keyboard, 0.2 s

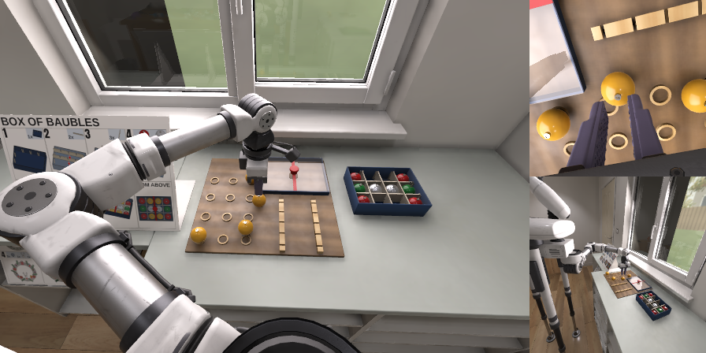R -16 475 433, 0 100 0, -3 0 -100, 20. Base. Head 16 45. Camera 559, 0 71 71, 100 0 0

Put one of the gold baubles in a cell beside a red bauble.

> f6 x6
